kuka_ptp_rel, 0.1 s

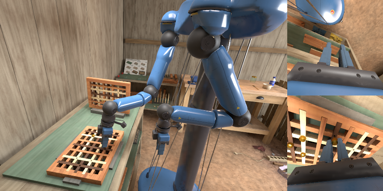R joints -41 19 77 -5 -87 26, 475 102 909, 17 4 -99, -25 97 0, 17. L joints -9 -42 138 0 -95 9, 183 198 942, 0 0 -100, 0 100 0, 24. Torso joints 801. Base. Camera 361 742 1472, -13 -91 -38, -99 11 6

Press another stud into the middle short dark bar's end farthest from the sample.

R: PTP_REL {A1 -0.02, A2 0.07, A3 -1.08, A4 -0.02, A5 1.00, A6 0.10}
R: GRIP(0.2)
L: PTP_REL {A1 0.09, A2 -0.01, A3 0.00, A4 0.01, A5 0.01, A6 -0.09}
